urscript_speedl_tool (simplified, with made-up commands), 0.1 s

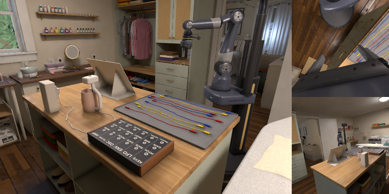R 307 181 1403, 0 100 0, 14 0 -99, 110. Base. Camera 470, 0 34 94, 100 1 0

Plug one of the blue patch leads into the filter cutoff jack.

speedl(in_tool([0.000, 0.002, 0.062, 0.00, 0.00, 0.00]), a=5)
rq_move(0)
set_base([0.000, 0.000, 0.00])
